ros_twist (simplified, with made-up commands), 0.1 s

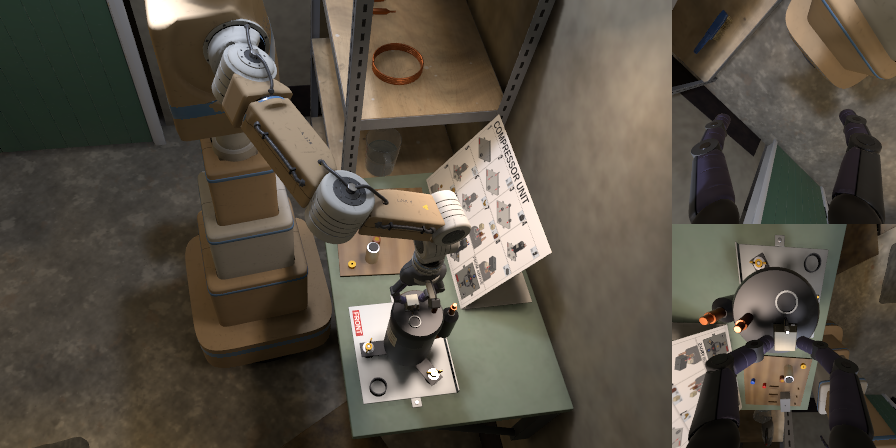R 302 -571 1040, -3 -1 -100, -99 12 3, 25, tips 0 -19 145, 0 22 146. L 40 355 727, 7 6 -100, -69 -72 -9, 126, tips 0 74 146, 0 -73 147. Base. Camera -40 -1059 2181, 17 52 -84, 97 -25 4

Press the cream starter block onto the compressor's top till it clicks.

right_twist: {linear: {x: 0.001, y: 0.020, z: 0.080}, angular: {x: 0.00, y: 0.00, z: 0.00}}
right_gripper: {position: 0.029}
right_thumb: {thumb_x: 0.000, thumb_y: 0.000, thumb_z: 0.000}
right_index: {index_x: 0.000, index_y: 0.000, index_z: 0.000}
left_twist: {linear: {x: 0.000, y: 0.000, z: 0.000}, angular: {x: 0.00, y: 0.00, z: 0.00}}
left_gripper: {position: 0.126}
left_thumb: {thumb_x: 0.000, thumb_y: 0.000, thumb_z: 0.000}
left_index: {index_x: 0.000, index_y: 0.000, index_z: 0.000}
cmd_vel: {linear: {x: 0.000, y: 0.000}, angular: {z: 0.00}}
